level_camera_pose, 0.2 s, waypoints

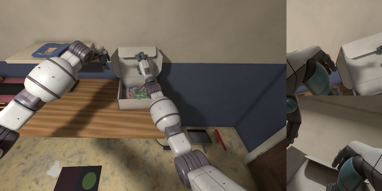R -36 440 811, -35 16 92, -3 -99 16, 50, tips 21 23 153, 30 93 154, 6 93 154. L -232 420 753, 22 91 35, 17 32 -93, 51, tips 22 -22 153, 30 -94 154, 6 -94 154. Base. Head 0 43. Camera 1504, 0 68 73, 100 0 0
R491610453465516592497401516050t500500500i500500500m500500500 L442605438522591535517532407051t500500500i500500500m500500500 B500500500 E500500

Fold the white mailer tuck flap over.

R491607452465517592497401517050i500499500m500500501 E499500
